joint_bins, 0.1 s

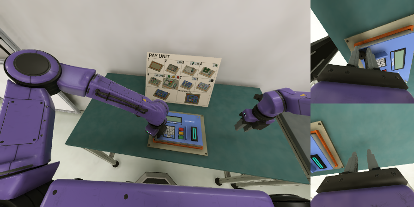R joints 170 39 -17 124 116 51 5, 379 -400 116, 0 0 -100, -10 -100 0, 30. L joints 114 16 59 119 -60 -69 -13, 348 9 67, 0 0 -100, 81 -58 0, 23. Torso joints 787. Base. Camera 123 4 634, 59 3 -81, 5 -100 0

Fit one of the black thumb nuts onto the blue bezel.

129 128 128 128 128 128 128 80 137 124 122 130 131 138 167 88 128 128 128 128
